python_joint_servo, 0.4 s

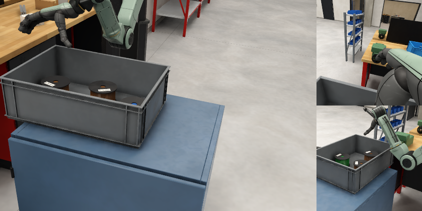R joints 47 36 105 -45 -105 74, 406 -569 1237, 25 -43 -87, -76 -64 10, 115, tips 20 -43 127, 27 155 127, 5 155 128, -16 152 126. Torso joints 763. Camera 1647 -830 1677, -74 46 -49, 49 87 8
arm.servo_j([0.823, 0.632, 1.829, -0.794, -1.834, 1.296])
arm.gripper.move(0.115)
arm.move_thumb(0.020, -0.043, 0.127)
arm.move_index(0.027, 0.155, 0.127)
arm.move_middle(0.005, 0.155, 0.128)
arm.move_ring(-0.016, 0.152, 0.126)
torso.move(0.763)

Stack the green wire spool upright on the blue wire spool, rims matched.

arm.servo_j([0.793, 0.645, 1.786, -0.817, -1.832, 1.303])
arm.move_thumb(0.019, -0.037, 0.133)
arm.move_index(0.027, 0.146, 0.135)
arm.move_middle(0.005, 0.147, 0.135)
arm.move_ring(-0.016, 0.145, 0.133)
